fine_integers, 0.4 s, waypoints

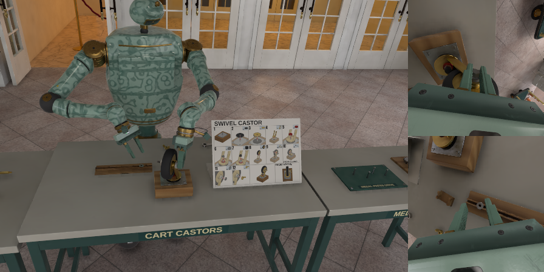R 405 -99 94, 35 39 -85, 38 -89 -25, 38. L 633 48 165, 30 -21 -93, 81 -46 37, 15. Base. Camera 1624 -204 902, -82 28 -50, 29 95 6
40468,-9900,9426,-27004,-4547,-6110,3753,63287,4821,16523,24210,13886,2271,1529,0,0,0

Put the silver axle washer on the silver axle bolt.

38310,-10265,6716,-27370,-9552,-6870,3753,63236,4819,16552,24220,13887,2242,0,21,-5,15
